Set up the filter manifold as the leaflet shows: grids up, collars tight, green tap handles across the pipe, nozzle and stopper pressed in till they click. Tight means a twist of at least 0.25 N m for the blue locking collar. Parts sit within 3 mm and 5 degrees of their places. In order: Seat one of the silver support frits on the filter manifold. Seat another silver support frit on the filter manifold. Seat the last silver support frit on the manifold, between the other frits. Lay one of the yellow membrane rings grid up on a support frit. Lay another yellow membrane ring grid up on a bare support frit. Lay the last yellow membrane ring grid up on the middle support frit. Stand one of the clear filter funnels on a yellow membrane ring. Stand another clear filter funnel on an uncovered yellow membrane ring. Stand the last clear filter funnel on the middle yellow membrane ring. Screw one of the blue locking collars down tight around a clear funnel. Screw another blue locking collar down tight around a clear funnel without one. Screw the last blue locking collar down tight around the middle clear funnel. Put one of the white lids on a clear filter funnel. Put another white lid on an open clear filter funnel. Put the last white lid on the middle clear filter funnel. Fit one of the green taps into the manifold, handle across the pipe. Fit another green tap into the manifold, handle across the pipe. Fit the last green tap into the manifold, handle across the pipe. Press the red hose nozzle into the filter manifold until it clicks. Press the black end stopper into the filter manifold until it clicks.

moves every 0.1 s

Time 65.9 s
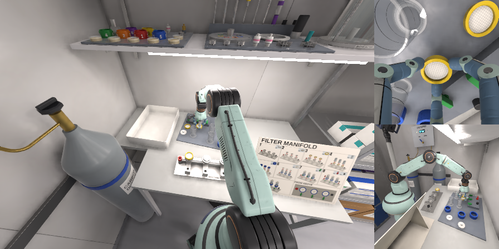C544 R524666420500600500506500600040t500472646i524514645m476514645e532563344

R511454470500486500500
R515461460500484500500
R518470452499482500500
R519481447499480499500
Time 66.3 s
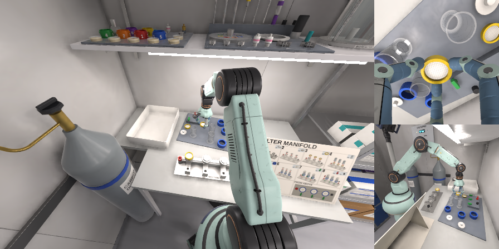C544 R530649404500600501482499598040t500472646i524514645m476514645e535541330

R520489444499479499500
R521495443499479500500
R521499443499479500500
R521501442499479499500
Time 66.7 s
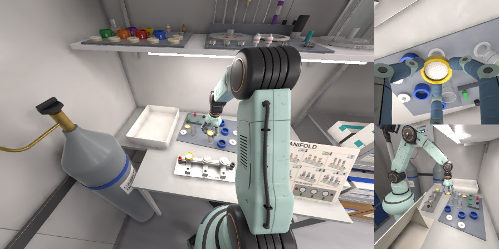C544 R539646379499600501452498588040t500472646i524514645m476514645e539527314

R521503443499480499500
R520504444499481499500
R520504446499483499500
R518504452499485499500
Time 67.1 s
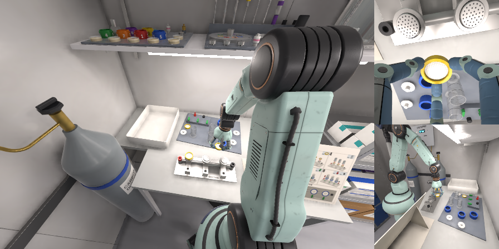C544 R548648355500600501429499571040t500472646i524514645m476514645e542518300

R514506461499487500500
R510508472499492500500
R507509482499497499500
R504507491499499499500
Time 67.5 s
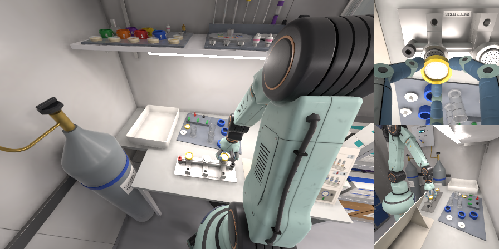C544 R552651341500600501421499561040t500472646i524514645m476514645e544516294

R501504496
hold
hold
hold
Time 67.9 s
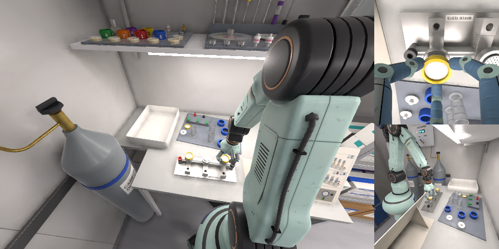C544 R553652340500600500420500560040t500472646i524514645m476514645e544516295

R500505500
R500511500
R500511500
R500508500i485492495
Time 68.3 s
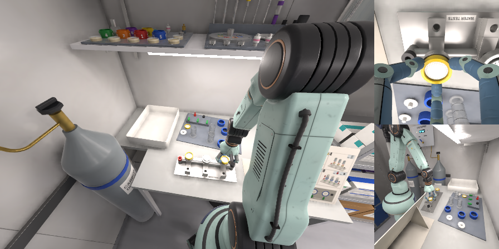C544 R553656340500600500420500560040t500472646i524514645m476514645e544518298

R500505500
hold
hold
R500500500
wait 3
R500500500
hold
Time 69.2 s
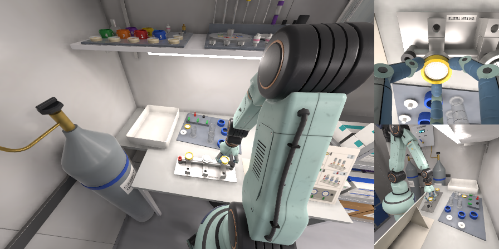C544 R553656340500600500420500560040t500472646i524514646m476514645e544518299

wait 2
Rt500508497i489494496m510493496
Rt500502499i497498499m503498499
Rt500499500i501501500m499501500
Rt500497500i503502500m497502500
